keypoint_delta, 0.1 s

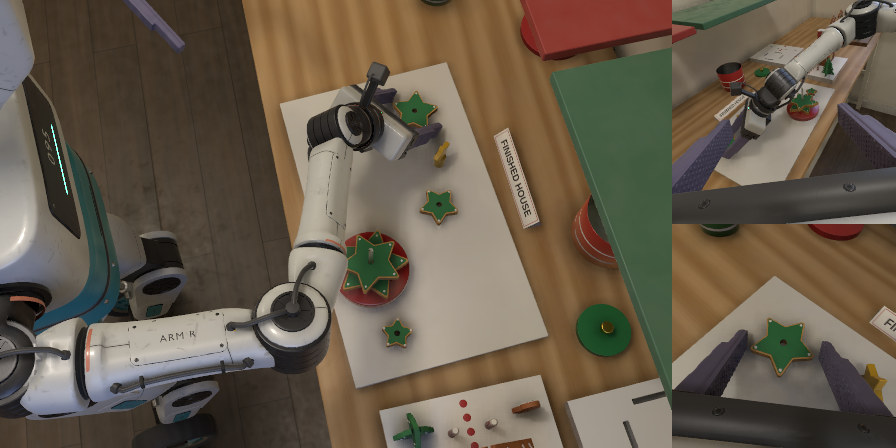R 83 1077 608, 47 72 51, 74 1 -68, 88. L -195 806 617, 66 40 -63, -68 -4 -73, 128. Base. Camera 1964, -4 93 36, 100 4 0

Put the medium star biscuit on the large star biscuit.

R500500500503500497497500503
